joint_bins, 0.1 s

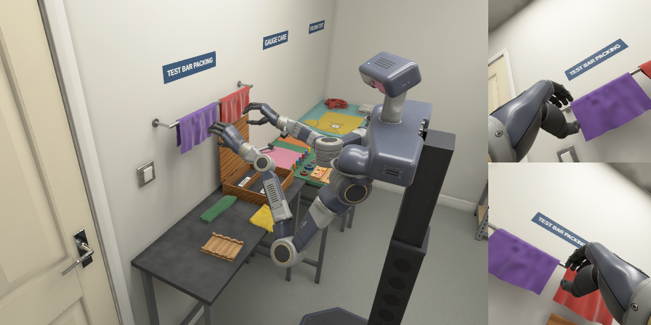R joints -65 92 99 110 28 -61 -109, 616 -99 1299, 92 18 -34, 34 1 94, 26, tips 15 27 124, 21 68 125, 4 67 125, -13 68 122, -28 70 109. L joints 34 37 -49 112 164 35 -138, 612 138 1299, 93 -16 -34, -34 -1 -94, 44, tips 15 -17 124, 21 -76 125, 4 -76 125, -13 -77 122, -27 -78 110. Torso joints 679. Base. Camera -68 1112 1831, 44 -76 -48, -86 -50 1

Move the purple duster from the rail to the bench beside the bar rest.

128 128 128 129 128 127 128 69 128 128 128 128 128 128 128 128 128 128 128 128 128 128 128 127 128 128 128 127 129 128 116 128 128 128 128 128 128 128 128 128 128 128 128 128 128 128 128 138 138 129
